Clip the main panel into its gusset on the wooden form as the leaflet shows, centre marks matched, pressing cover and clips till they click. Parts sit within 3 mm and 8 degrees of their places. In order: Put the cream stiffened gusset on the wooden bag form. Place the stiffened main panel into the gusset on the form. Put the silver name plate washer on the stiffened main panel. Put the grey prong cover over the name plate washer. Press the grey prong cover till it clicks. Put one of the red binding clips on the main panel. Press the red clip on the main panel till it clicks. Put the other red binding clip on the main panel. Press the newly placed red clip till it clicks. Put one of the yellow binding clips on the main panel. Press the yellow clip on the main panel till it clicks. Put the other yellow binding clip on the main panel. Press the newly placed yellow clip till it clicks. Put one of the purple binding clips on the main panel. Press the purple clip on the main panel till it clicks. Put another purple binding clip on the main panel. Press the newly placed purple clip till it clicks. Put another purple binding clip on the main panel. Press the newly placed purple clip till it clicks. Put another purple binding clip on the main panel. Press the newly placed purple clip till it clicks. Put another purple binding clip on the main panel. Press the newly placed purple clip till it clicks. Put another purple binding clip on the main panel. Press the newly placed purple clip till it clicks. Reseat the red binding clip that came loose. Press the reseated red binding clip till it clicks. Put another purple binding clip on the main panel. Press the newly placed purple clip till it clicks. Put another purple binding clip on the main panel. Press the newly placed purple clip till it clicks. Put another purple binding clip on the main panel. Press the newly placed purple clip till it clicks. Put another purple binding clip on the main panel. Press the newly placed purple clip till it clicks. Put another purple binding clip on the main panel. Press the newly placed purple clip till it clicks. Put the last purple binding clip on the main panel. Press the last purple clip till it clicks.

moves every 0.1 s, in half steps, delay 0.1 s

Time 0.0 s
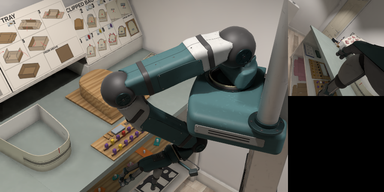C537 R497754468456588483415453477096t515488623i521606624m504606625e484658468

hold
B505500495
B518500482
B534499465
R493502505 B546498453
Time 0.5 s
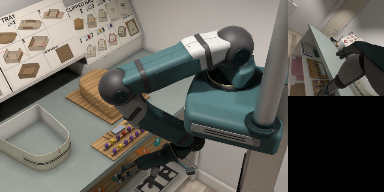C537 R493754472455588485414452480096t515488623i521606624m504606625e481658471

B549498450
B544498457
B530499469
B514500487
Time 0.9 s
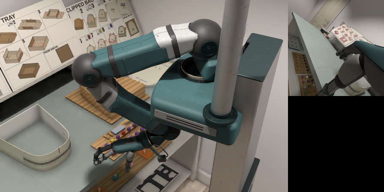C537 R474754490454588490412453491096t515488623i521606624m504606625e462658492

hold
R505498495
hold
hold
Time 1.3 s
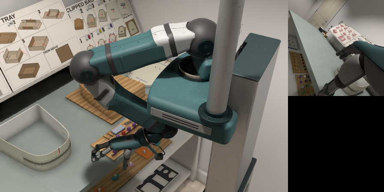C537 R472754492453588492412453492096t515488623i521606624m504606625e459658495

hold
hold
hold
hold
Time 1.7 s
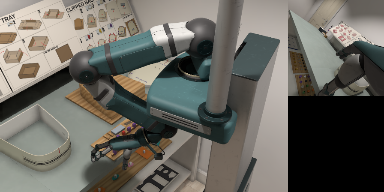C537 R472754492453588491412453492096t515488623i521606624m504606625e459658495

R498500502t500501500i500499500m500499500
R490502503498502498500t500512501i500488501m500488500
R477504507496506499500t500512501i500486501
R458506516495512495500t500514501i500487500m500488500
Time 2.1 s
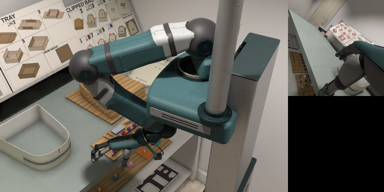C537 R471754493454588491412453493095t515492624i521601625m504603625e459657496

R441506524492516489500t500513500i500488500m500488500
R431502527492518483500t500512500i500488500m500488500
R427498530491518479500t500512500i500488500m500488500
R431490529493518477500t500511500i500488500m500488500
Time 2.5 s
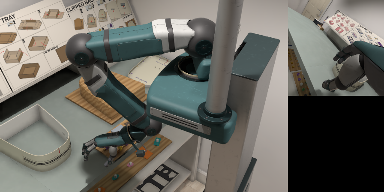C537 R458756498461592491408461506057t515510624i521581625m504584625e457647501

R437484530493516475500t500510500i500488500m500488500
R443476530492514473500t500509500i500490500m500488500
R449472529492514473500t500509500i500495500m500495500
R457466528493514475500t500503500i500497500m500495500
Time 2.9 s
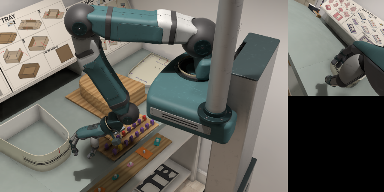C537 R447753503475596489404477517034t515521625i521569625m504571626e457627508

R461464527495512474500t500504500
R465462527495512474500t500506498i500494499m500496499
R467460525495512474500t500502500i500499500m500499500
R469458526495512474500i500501500
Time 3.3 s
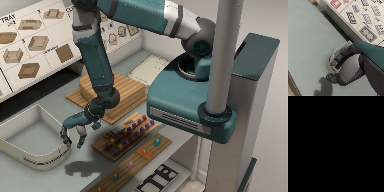C537 R439745508493599485404498528021t515529624i521563625m504566625e462609512

R469456526495512474500
R469456526493512475500
R469454526495512474500
R471452528495512474500
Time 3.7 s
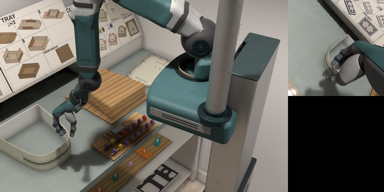C537 R434737513507598481407514535023t515528625i521566625m504566625e469595514

R473448528495512474500
R473446528493512475500
R473444528493514475500
R473442528493514475500
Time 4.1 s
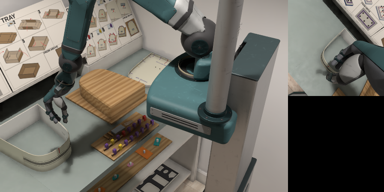C537 R428725518524594474416534543023t515528625i521566625m504566626e475587517

R474440530492514473500
R476440529492514473500
R477440527495514474500
R481444525495512478500
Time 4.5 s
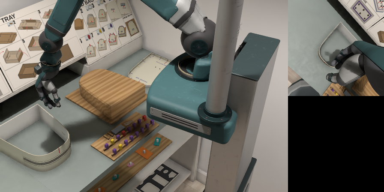C537 R423713524538586466429551549023t515528625i521566625m504566626e478583519

R484454520496510482500
R490468513496506488500
R493482509499504492500
R497492504
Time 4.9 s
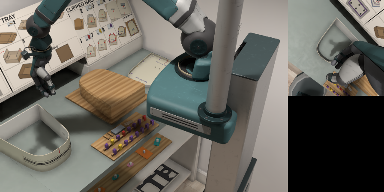C537 R420704527545581461438559552023t515528625i521566625m504566626e479583521

R498498502500500498500
hold
R500500500
hold
R500504500
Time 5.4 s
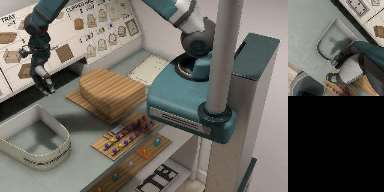C537 R420703528546580461439560552023t515528625i521566625m504566626e479583521

R500514500e500514500
R500526500e502528500
R500536500e502538500
R500544500e500542500
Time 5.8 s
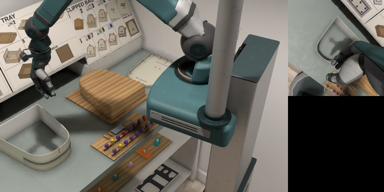C537 R420707528546580461439560552023t515528625i521566625m504566626e479586521

R500552500e496548501
R500554500e496550501
R500548500e498546500
R500544500e500542500
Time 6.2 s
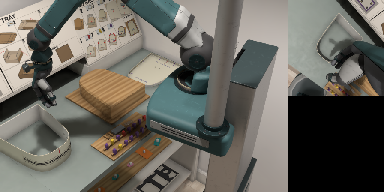C537 R420718528546580461439560552023t515528625i521566625m504566626e478596521

R502540500e500540500
R502542500e500542500
R500540500e502542500
R500542500e500544500
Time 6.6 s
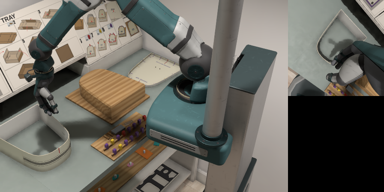C537 R420727528546580461439560552023t515528625i521566625m504566626e478605521

R500544500e500544500
R500546502e498544500
R500542502e500542500
R500538500e502540500
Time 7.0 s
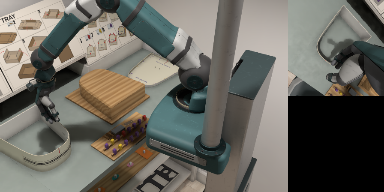C537 R420736528546580461439560552023t515528625i521566625m504566626e478614521

R500538500e502542500
R500544500e500544500
R500544500e500544500
R500544500e500544500
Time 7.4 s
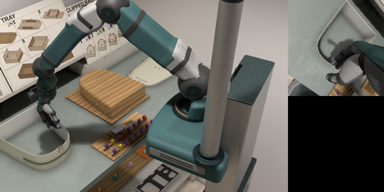C537 R420745528546580461439560552023t515528625i521566625m504566626e478623521

R500544500e500544500
R500544500e500544500
R500540500e502542500
R500534500e504538499
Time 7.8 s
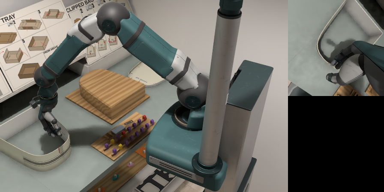C537 R420754528546580461439560552023t515528625i521566625m504566626e478632521

R502524500e506530499
R500514500
R500504500
hold
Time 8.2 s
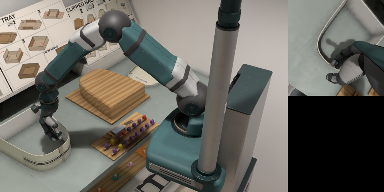C537 R420758528546580461439560552023t515528625i521566625m504566626e479638521

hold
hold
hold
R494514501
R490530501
